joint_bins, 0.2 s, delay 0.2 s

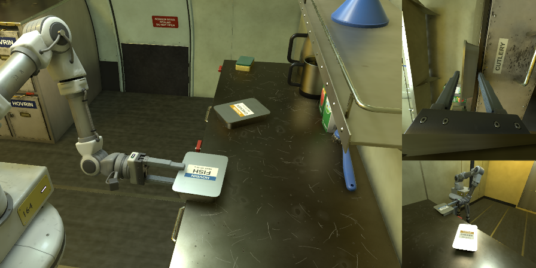R joints -84 66 -20 128 -105 75 107, 402 255 17, 100 -6 0, 0 0 -100, 45. Torso joints 307. Camera 565 -425 614, -13 82 -56, 99 16 0

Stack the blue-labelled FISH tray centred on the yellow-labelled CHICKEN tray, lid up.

128 128 128 128 128 128 128 143 128
